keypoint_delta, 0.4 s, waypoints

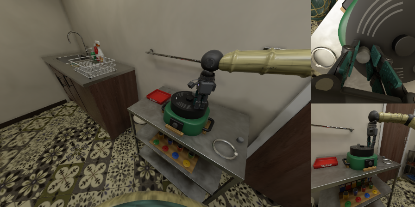R 241 351 463, 1 100 0, 15 0 99, 26. Camera 529, 0 60 80, 100 0 0

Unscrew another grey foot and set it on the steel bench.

R500500501519500528479501468
